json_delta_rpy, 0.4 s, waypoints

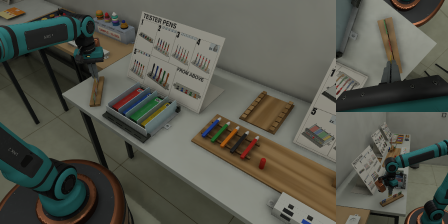R 380 219 80, 0 0 -100, -89 46 0, 1. Base. Camera 155 -769 734, 37 63 -68, 84 -54 -5

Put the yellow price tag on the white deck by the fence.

{"arm": {"position": {"x": 1.8, "y": -172.6, "z": 28.6}, "rotation": {"roll": -2.2, "pitch": 0.6, "yaw": 21.1}, "grip": 0.00}, "base": {"forward": -0.1, "left": 0.1, "turn_left": 0.0}}
